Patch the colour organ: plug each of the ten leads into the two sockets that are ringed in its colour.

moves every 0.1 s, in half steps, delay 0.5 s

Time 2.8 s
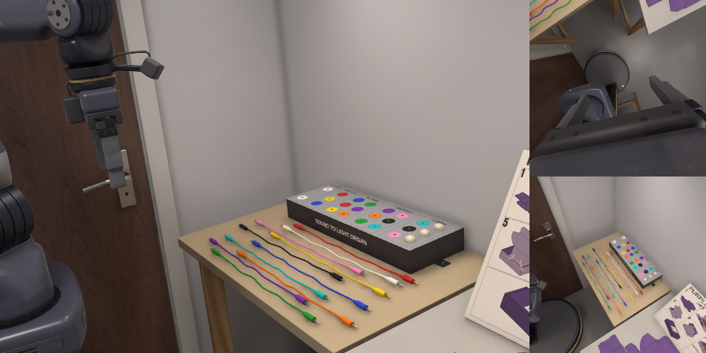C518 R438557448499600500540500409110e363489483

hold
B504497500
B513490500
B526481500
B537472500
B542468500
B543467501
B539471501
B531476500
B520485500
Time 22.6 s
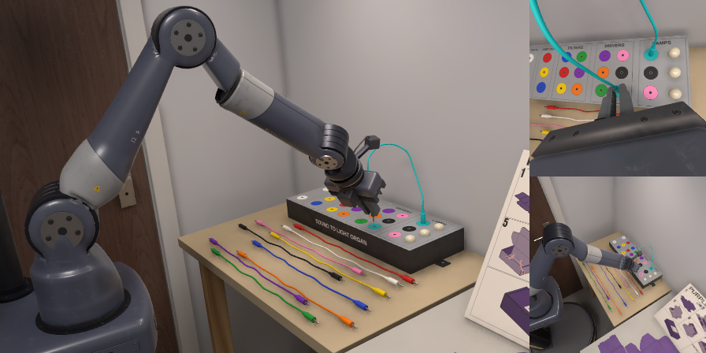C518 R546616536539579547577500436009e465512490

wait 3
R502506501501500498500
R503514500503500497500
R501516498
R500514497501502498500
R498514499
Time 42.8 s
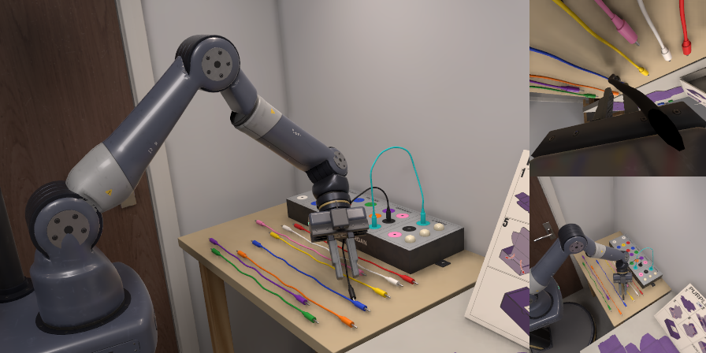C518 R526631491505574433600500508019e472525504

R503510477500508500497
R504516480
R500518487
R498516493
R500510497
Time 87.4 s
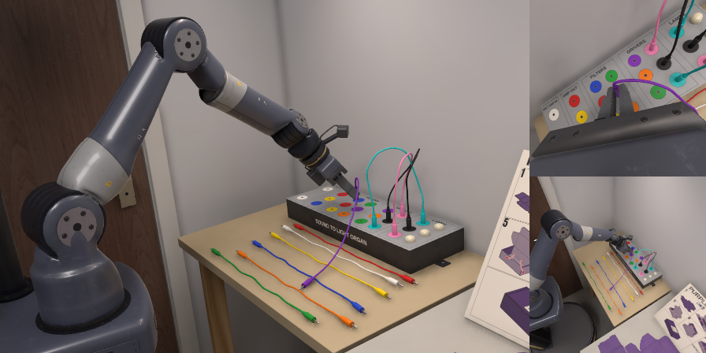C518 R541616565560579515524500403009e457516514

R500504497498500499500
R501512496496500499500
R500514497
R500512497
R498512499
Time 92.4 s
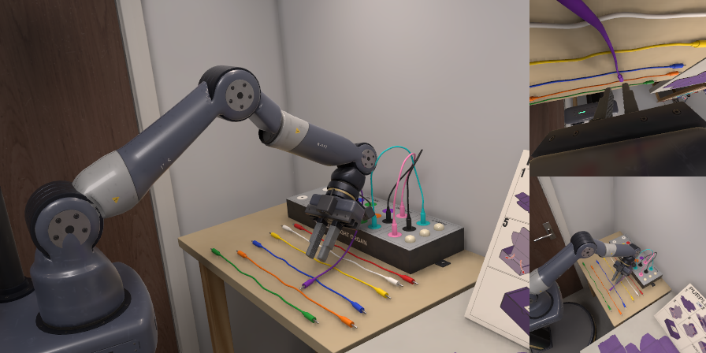C518 R512629510451568445575500434019e479540510

hold
R481504479500498500497
R464510462499498502497
R470514467
R487518484
R495516496
R498512499
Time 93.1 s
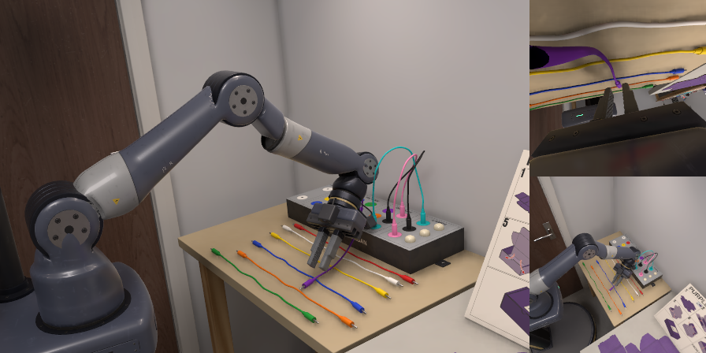C518 R512632509451567445575500434019e481543510

R498506499
hold
R498502499501500498484
hold
hold
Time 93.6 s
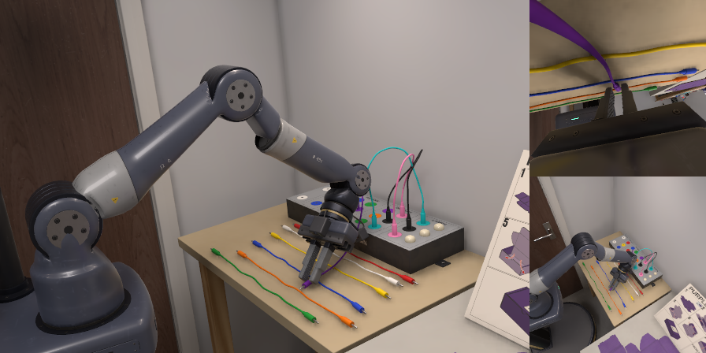C518 R507636503451567444576500435016e480540508

hold
hold
hold
R503476500501500498500
R509450505504500495500
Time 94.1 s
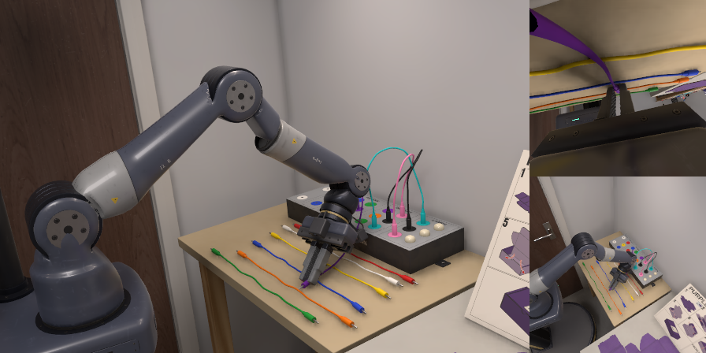C518 R506637503451567444576500435010e480540508

R519434518513500487500
R527436530522500482500
R536442538532500474500
R541450541538500466500
R546456548543500463500
R549462551543498463500
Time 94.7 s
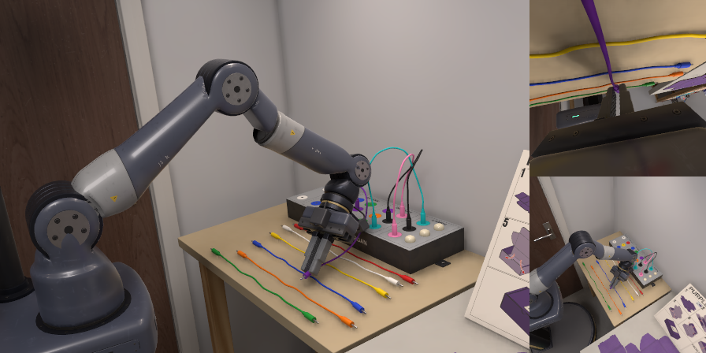C518 R508630504453570446575500434009e479537507

R553466552542500465500
R552470553542500465500
R554474557543500463500
R552478556543500463500
R557480557543500463500
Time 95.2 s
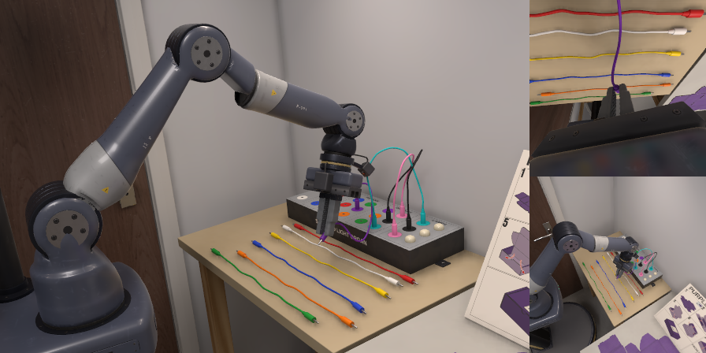C518 R519617516477594473576500435009e469520501

R557482557543498463500
R556486558542498465500
R554490557542500465500
R556496558537500468500
R555502556530500473500
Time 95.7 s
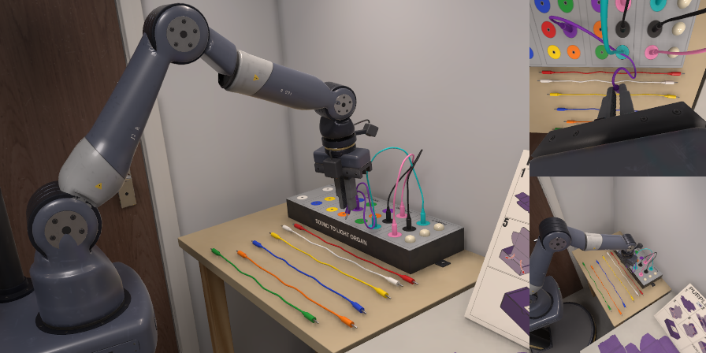C518 R534610532510599512576500435009e462511495

R551518555520500482500
R543532548509500492500
R527540533
R511538515501500498500
R503522503
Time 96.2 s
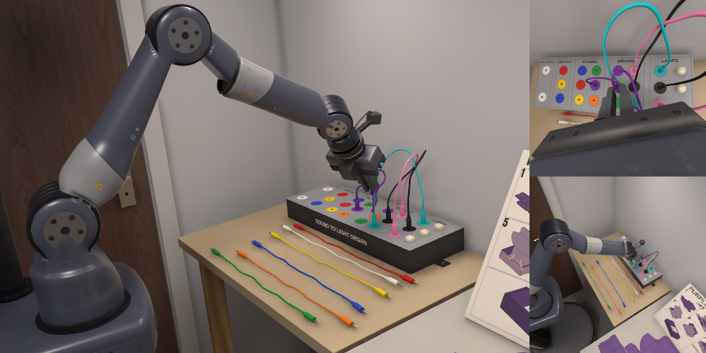C518 R550607548538580546577500436009e463511494

R498506499
hold
hold
hold
R498506499
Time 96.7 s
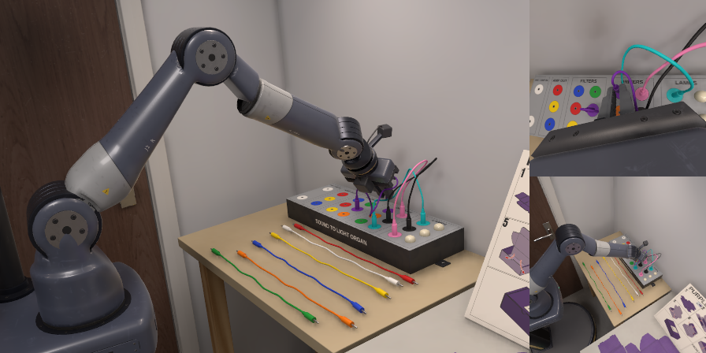C518 R558616557543574551577500436009e471521499

R500512500
R500514500
R498514499
R497514497
R498518499
R498524499
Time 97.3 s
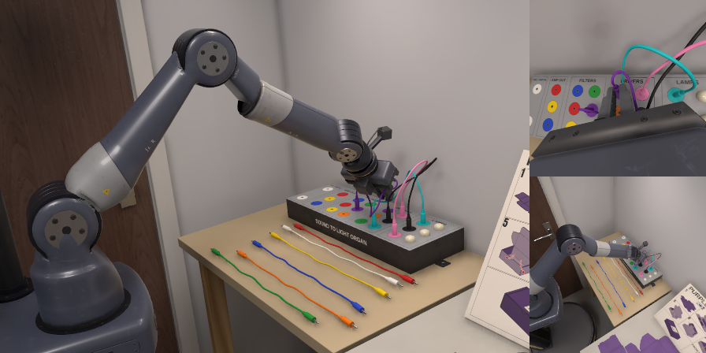C518 R558617557543574551577500436009e472522500

R498530499
R497532497
R497534497
R497534497
hold
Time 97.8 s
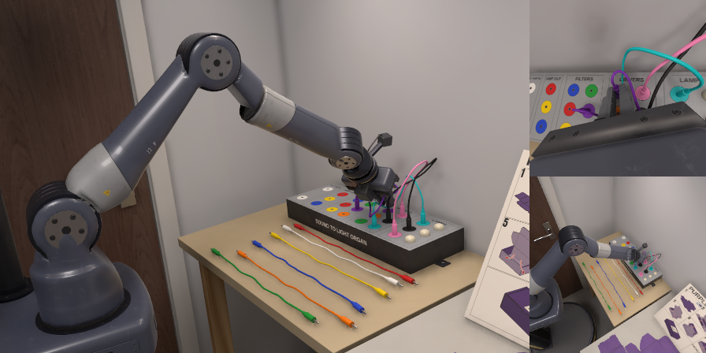C518 R558621557544574551577500436009e473524500

R497516497
R497508497
R497502497
R497498497
hold
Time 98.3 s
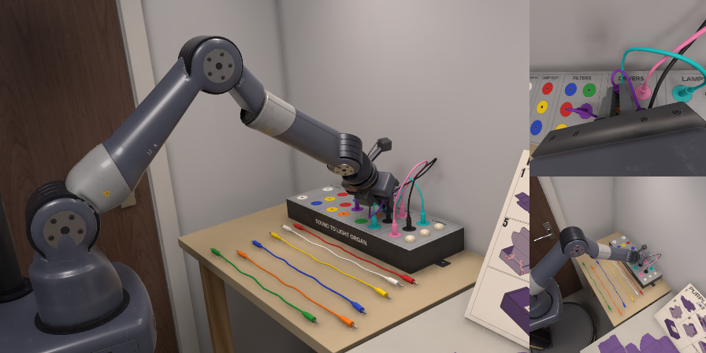C518 R559623557545573552577499436010e474526501

R498496499
hold
hold
R498496499500500500510
hold
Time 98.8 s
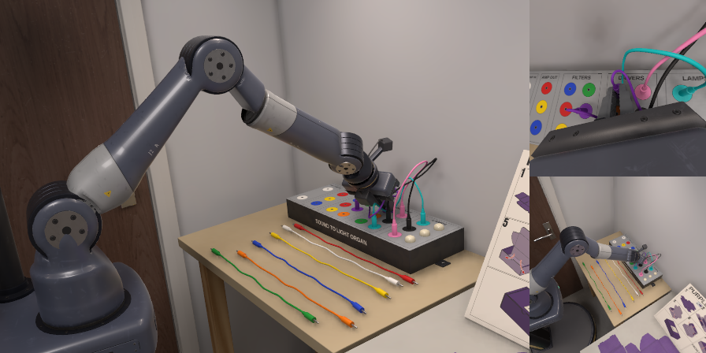C518 R559623557544574551577500436009e474525501

hold
hold
R495496496
R489478485
R477452471
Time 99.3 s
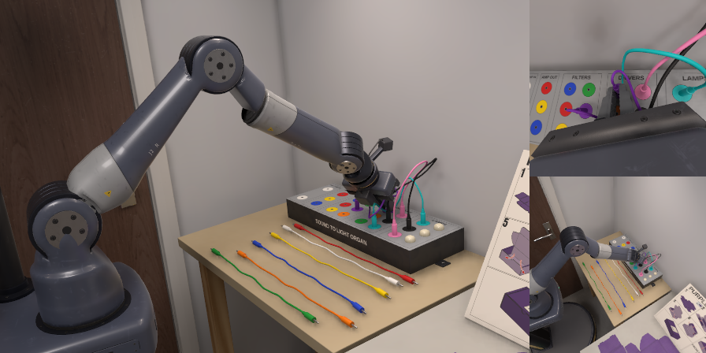C518 R559623557543574551576500436010e474525501

R465430458
R457418449
R460424451
R463436460500500503500
R461450465501506508500
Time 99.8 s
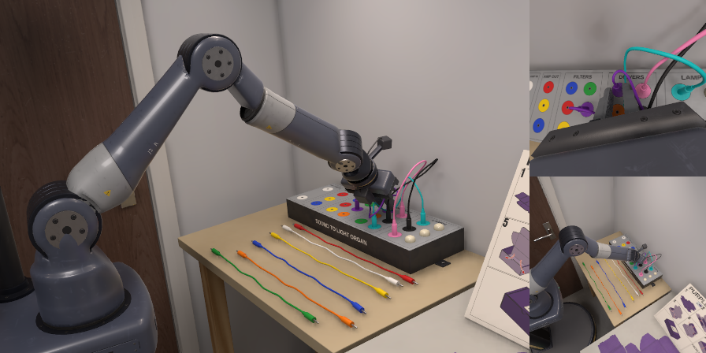C518 R557621556543574551576500436019e473523500

R457462470502512517500
R451476475503522528500
R442490479502528538500
R439500486503532544500
R439510489504534545500
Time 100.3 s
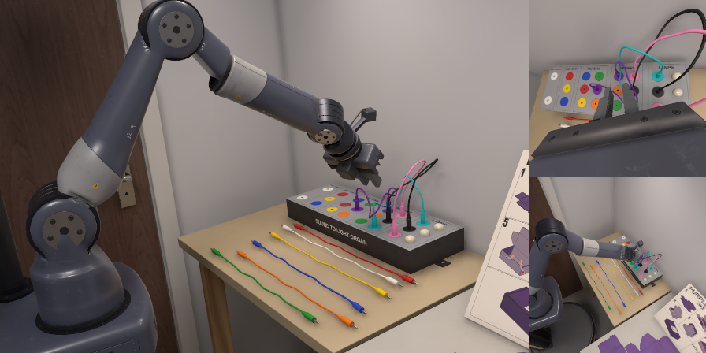C518 R547601544543574551576500436019e459507491

R440516492504534545500
R441518493504532545500
R441522496504532545500
R441524496502534545500
R444526498503534544500
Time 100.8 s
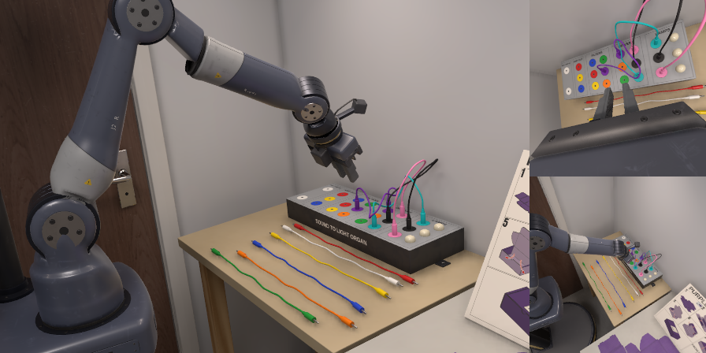C518 R533596538531584545558521421019e450501487

R444526498504532545500
R447526498504532545500
R447528498503532544500
R444530498504534545500
R449528499504534545500
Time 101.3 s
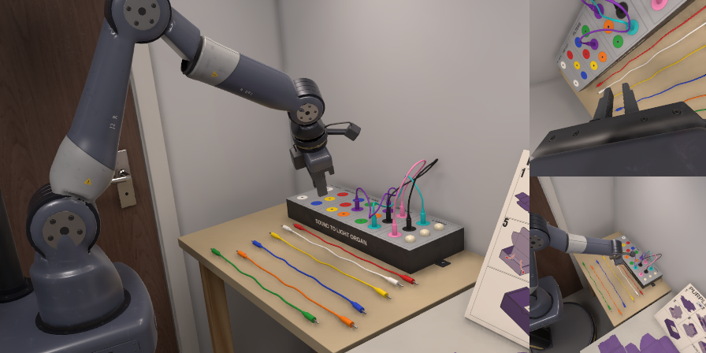C518 R517602537507591541517540410019e449500487

R449530499503532544500
R449532499503532544500
R449532499504534545500
R453532500504532542500
R452534499503532544500
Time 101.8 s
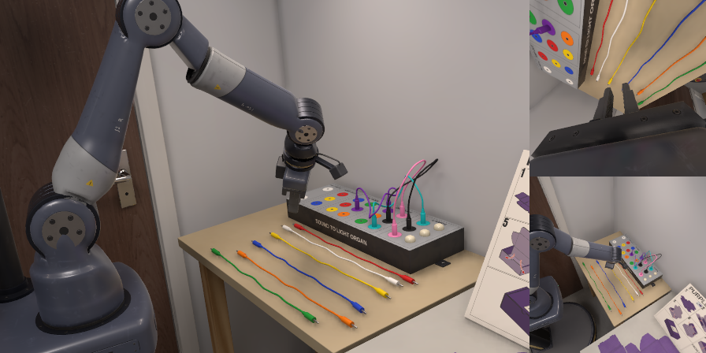C518 R502610537483587546470540413019e453503488

R453534500504530542500
R456536500503526534500
R457540499503520525500
R464540499501510514500
R474534500499504504500
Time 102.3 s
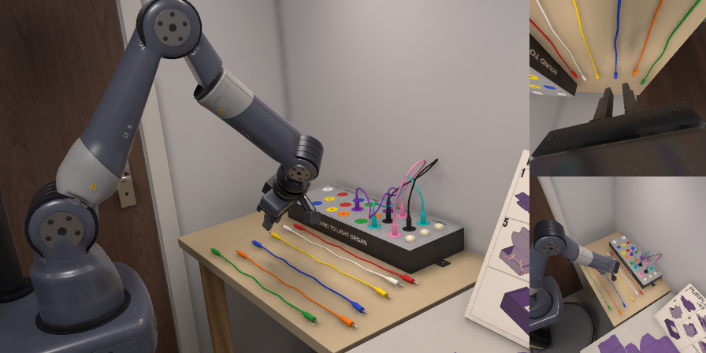C518 R489619537465574557431521430019e461508488

R486520499
hold
hold
hold
hold
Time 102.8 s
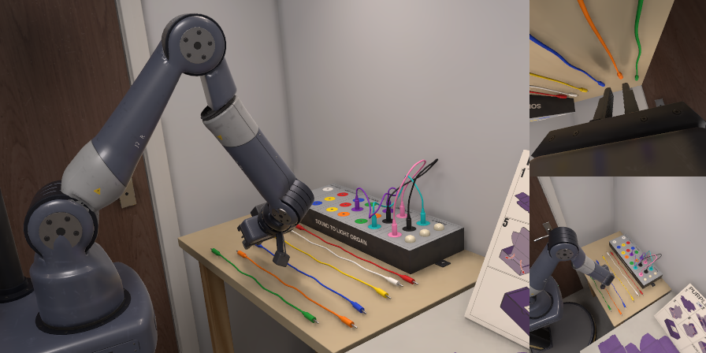C518 R478629537458561567415501447019e470516489

R491502514500498500497
R483506527
R482508532500498500500
R483506527
R488512518502498501500
R492518509
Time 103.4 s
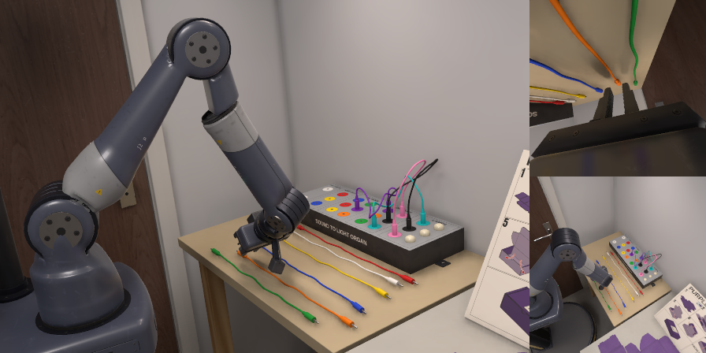C518 R476632538459562567415500447019e471517489

R496518502
R497512500
hold
hold
R498502499498500499484
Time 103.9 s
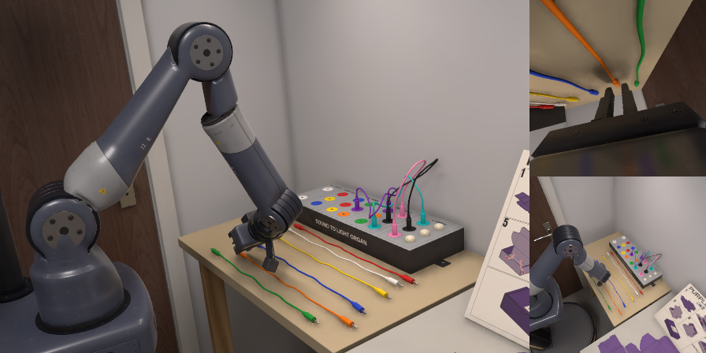C518 R472635545457561566416500445016e471519495

hold
R497502497500500500500
hold
hold
hold
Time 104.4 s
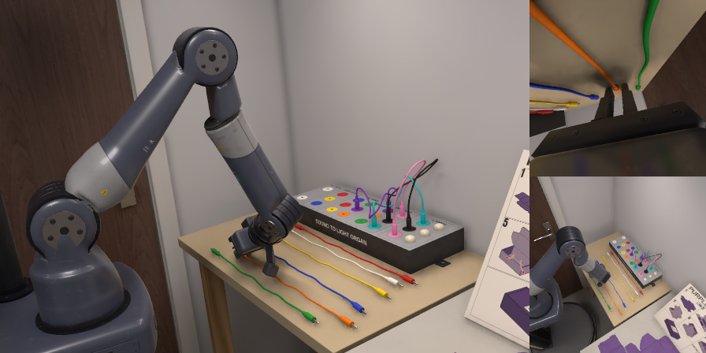C518 R471637545457561566416500445016e472521496

R506480499498498499500
R514458501497496495500
R526450506494492485500
R532454508489486476500
R541458510482478465500
R544462510480474458500
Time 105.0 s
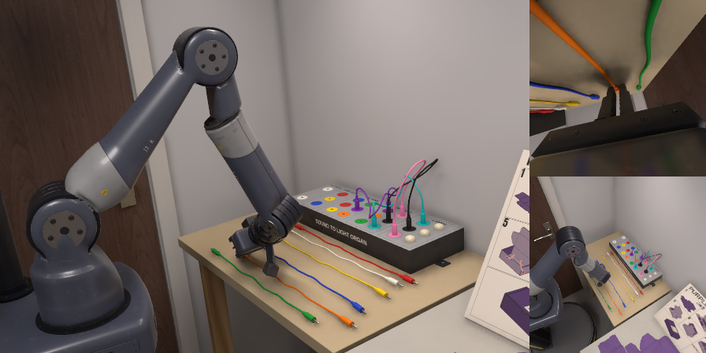C518 R472637545457561566416500446009e472521496

R545466511480474452500
R548468511480474452500
R551470511478474454500
R551472511478474454500
R550474512481474454500
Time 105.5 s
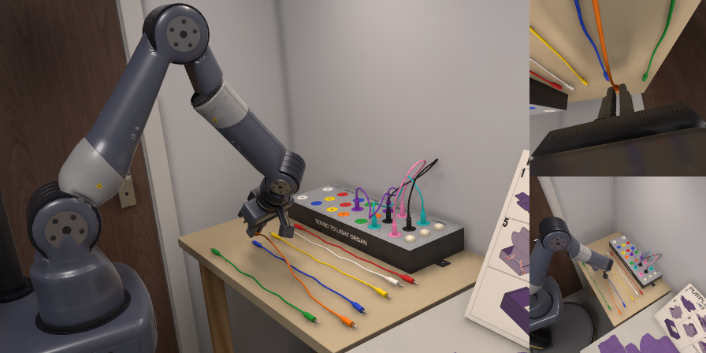C518 R481625547464577553426511434009e461511496

R552476512480472452500
R552478509478472454500
R554478510478474454500
R554478510478474454500
R556480510478472454500
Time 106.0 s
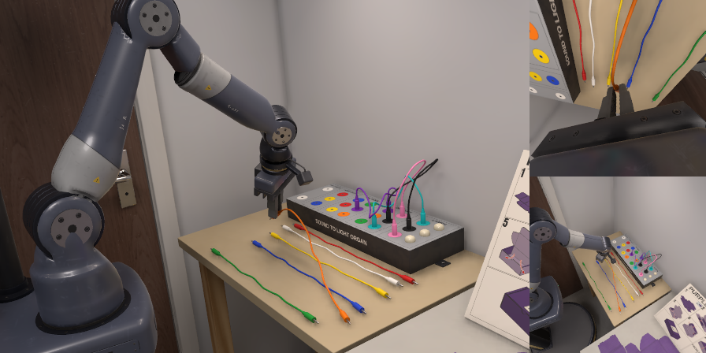C518 R494617550492595531453524415009e449503498

R556484510480472455500
R556486510480474455500
R556488510483478458500
R558494511485480465500
R559508510489486478500
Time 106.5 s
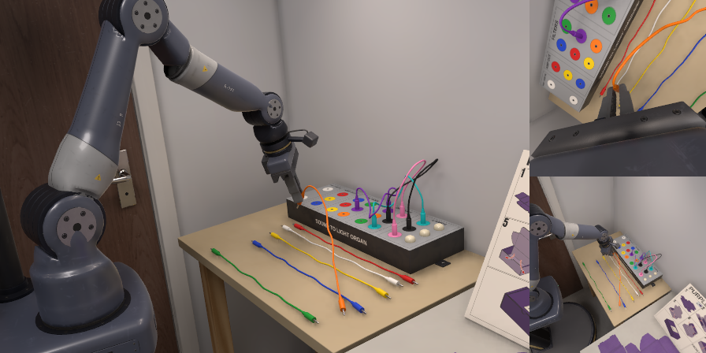C518 R509611554529595514487518402009e444502502

R553522508496494489500
R536534504
R517538501
R504522501
R500506497
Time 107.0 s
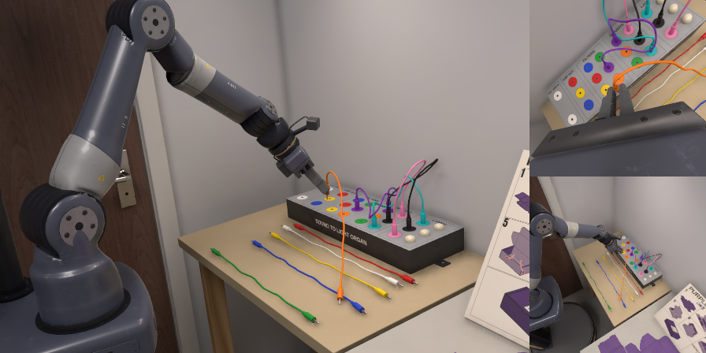C518 R525609557559580509513501401009e445505508

hold
hold
hold
hold
hold
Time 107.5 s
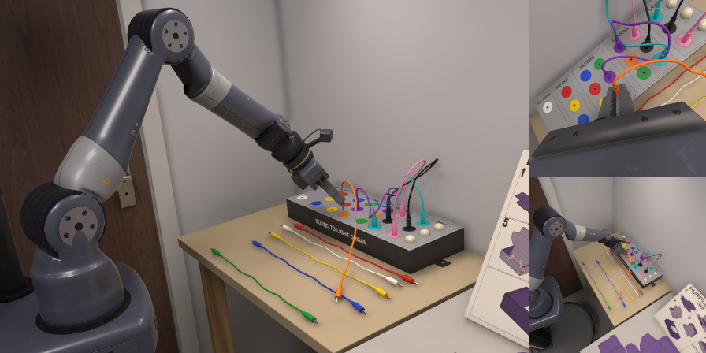C518 R532617559561579509514500401009e452512512

hold
hold
hold
hold
hold
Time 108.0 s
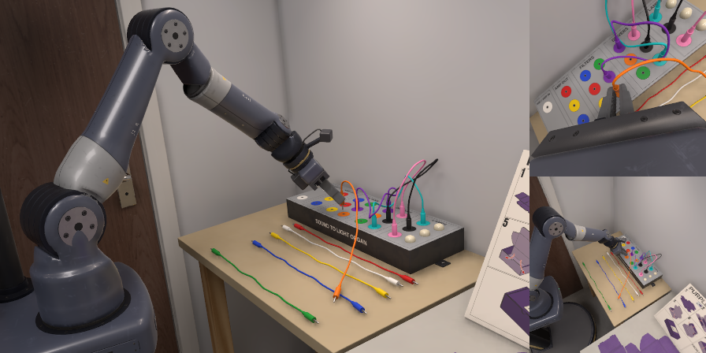C518 R532617559561579509514500401009e452512512

R501506498498500499500
R503512500497500497500
R501514498
R500514497498500499500
R500514497
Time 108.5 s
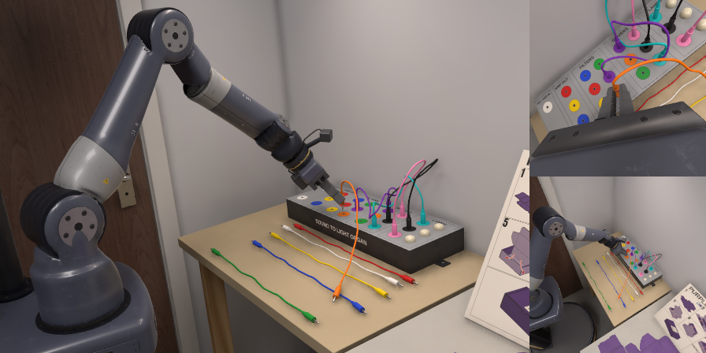C518 R532617559561579509514500401009e452512512

R498518499
R500524497
R500528497
R500530497
R500534497499500504500
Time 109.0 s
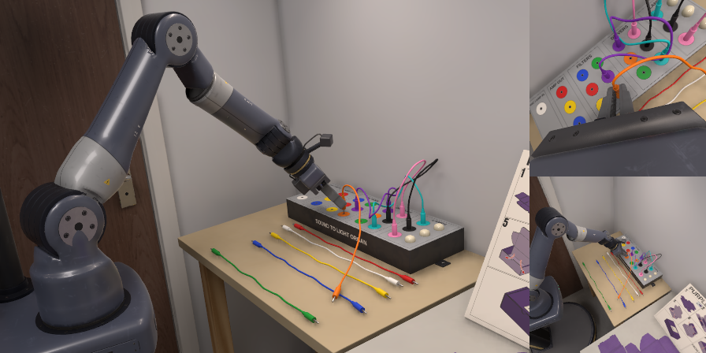C518 R533620559562578508514498401009e453514514

hold
R500524497
R500516497
R500508497
R500502497
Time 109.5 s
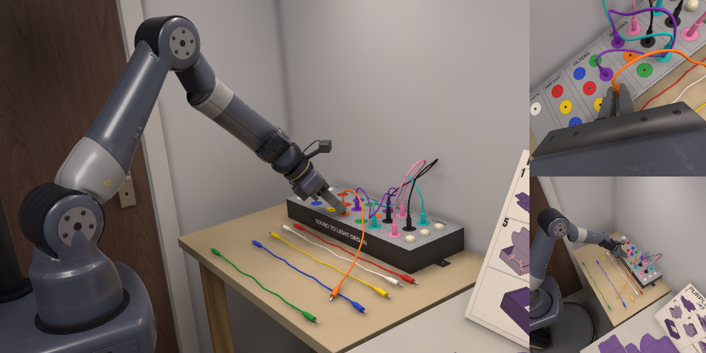C518 R533623559564577508514498401009e454516516

R500498497
R500496497
hold
hold
R500496497500500500510
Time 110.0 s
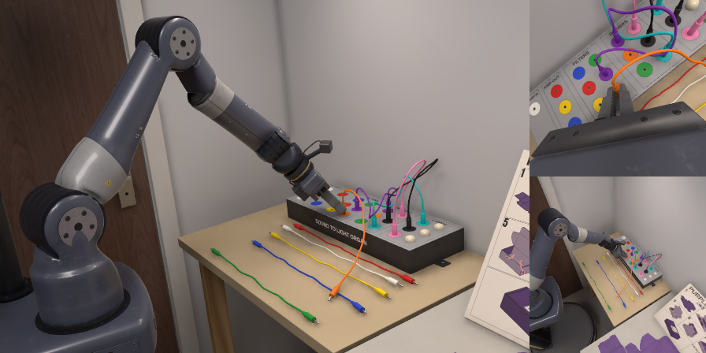C518 R533623559563578508514498401009e454516516

hold
hold
hold
R490486497
R478466492
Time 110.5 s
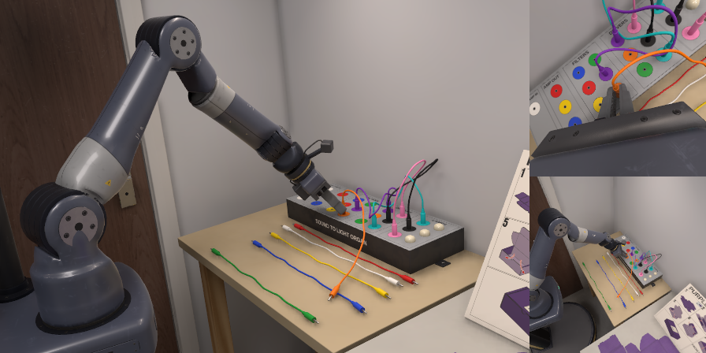C518 R533623559562578508514498401009e454515515

R470452483499498502500
R467452471496496507500
R470464455489492517500
R474476440483486527500
R479492431478482536500
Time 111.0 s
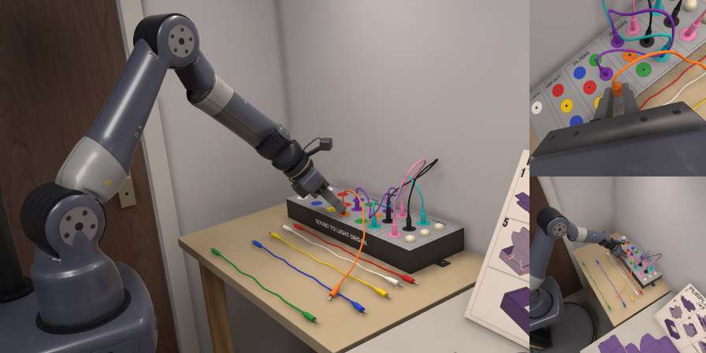C518 R531621559562578507514498401019e454514515

R485502430474478541500
R489508431473476542500
R491514433472476544500
R492516431472476544500
R493518432473476542500
